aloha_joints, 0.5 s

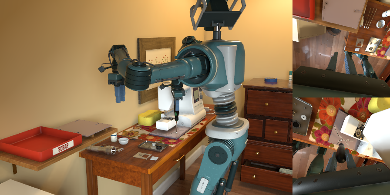R joints 107 32 -129 134 -105 74 -113, 310 -174 954, 11 -24 -96, 57 -78 26, 25. L joints 79 76 -66 123 95 -103 46, 356 329 1098, 0 0 -100, -1 -100 0, 23. Torso joints 472. Base. Camera -393 1389 1382, 49 -85 -21, -87 -50 -2
[1.378, 1.334, -1.148, 2.143, 1.659, -1.792, 0.803, 0.21, 1.860, 0.553, -2.249, 2.341, -1.833, 1.287, -1.976, 0.23, 0.472, 0.000, 0.000, 0.000]

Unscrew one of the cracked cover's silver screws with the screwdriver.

[1.380, 1.331, -1.146, 2.142, 1.660, -1.796, 0.805, 0.21, 1.896, 0.533, -2.286, 2.351, -1.832, 1.252, -2.861, 0.00, 0.472, 0.000, 0.000, 0.000]
